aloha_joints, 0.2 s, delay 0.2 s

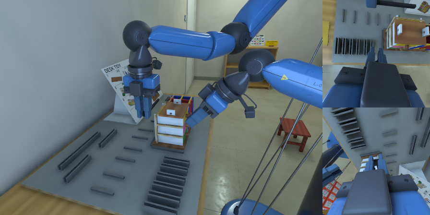R joints -36 41 60 -3 -102 -48, 553 121 1019, 2 -5 -100, 99 -11 2, 15. L joints -21 -25 130 -6 -66 9, 406 116 1004, 63 -13 -77, -21 -98 0, 12. Torso joints 805. Base. Camera 383 597 1267, 21 -88 -42, -98 -22 -4
[-0.363, -0.431, 2.277, -0.108, -1.155, 0.161, 0.13, -0.637, 0.710, 1.051, -0.050, -1.776, -0.836, 0.16, 0.805, 0.000, 0.000, 0.000]

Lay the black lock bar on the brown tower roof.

[-0.363, -0.429, 2.275, -0.108, -1.155, 0.161, 0.13, -0.738, 0.648, 1.091, -0.004, -1.739, -0.743, 0.00, 0.805, 0.000, 0.000, 0.000]
